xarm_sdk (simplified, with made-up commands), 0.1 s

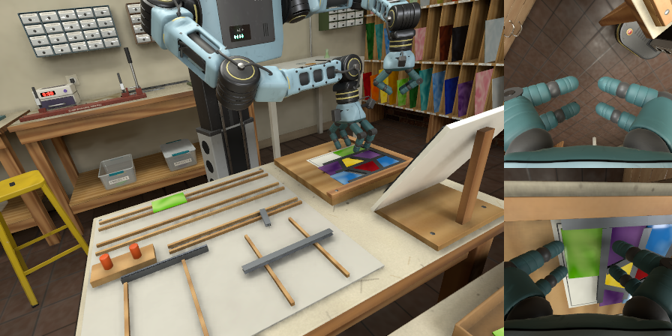R 398 103 880, 16 -4 -99, 96 -25 17, 55, tips 19 -36 120, 19 36 119, -19 36 119, -19 -36 118. L 398 332 979, 0 0 -100, -86 -51 0, 20, tips 19 18 109, 19 -18 109, -19 -18 109, -19 18 109. Base. Camera 818 -554 1211, -74 52 -43, 62 77 -13
right.set_servo_cartesian([398.2, 102.6, 879.6, 170.5, -0.3, 75.6])
right.set_gripper_position(420)
right.move_thumb(18.6, -35.5, 119.6)
right.move_index(18.6, 35.9, 118.7)
right.move_middle(-18.6, 36.0, 118.5)
right.move_ring(-18.6, -35.6, 118.3)
left.set_servo_cartesian([397.5, 332.3, 979.1, 179.8, -0.1, -59.5])
left.set_gripper_position(150)
left.move_thumb(18.5, 18.1, 108.8)
left.move_index(18.6, -17.9, 109.0)
left.move_middle(-18.6, -17.7, 108.8)
left.move_ring(-18.6, 17.5, 108.7)
base.move(0.0, 0.0, 0.0)

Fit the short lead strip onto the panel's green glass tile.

right.set_servo_cartesian([393.4, 103.3, 887.9, 170.5, -0.3, 75.6])
right.set_gripper_position(418)
right.move_thumb(18.6, -35.5, 118.6)
right.move_index(18.6, 35.8, 118.8)
right.move_middle(-18.6, 35.9, 118.6)
right.move_ring(-18.6, -36.1, 118.6)
left.set_servo_cartesian([397.1, 332.3, 979.3, 179.8, -0.2, -59.5])
left.set_gripper_position(151)
left.move_thumb(18.5, 18.0, 108.8)
left.move_index(18.6, -18.0, 108.9)
left.move_middle(-18.6, -17.7, 108.7)
left.move_ring(-18.6, 17.6, 108.6)
